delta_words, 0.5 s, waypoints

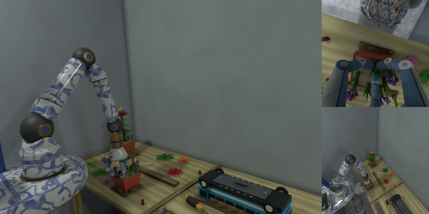R -231 518 1036, 0 100 0, -52 0 86, 7, tips 0 -12 131, 9 5 132, -11 6 131. Base. Camera 599, -1 18 98, 100 6 0

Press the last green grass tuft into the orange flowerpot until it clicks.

R down 2 cw 1 close 6t500499500i500500500m500500500 B500500500
